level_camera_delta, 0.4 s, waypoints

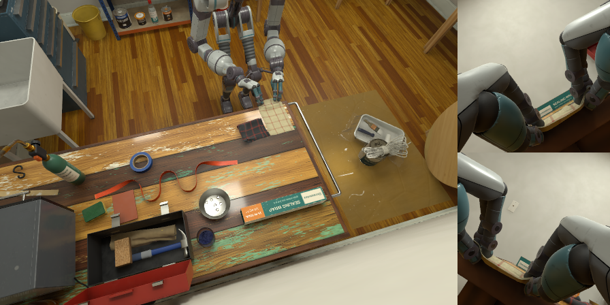R 189 1177 917, 44 56 -70, 28 -83 -48, 0, tips 20 48 154, 29 64 155, 5 61 154. L 288 1177 948, 0 56 -83, -2 83 56, 0, tips 21 -47 154, 30 -63 155, 6 -61 154. Base. Camera 1192, 0 90 44, 100 0 0

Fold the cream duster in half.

R502485492509499505500t505534486i500478490m502490495 L502485492510501501500t504468487i498522490m501508496 B500500500
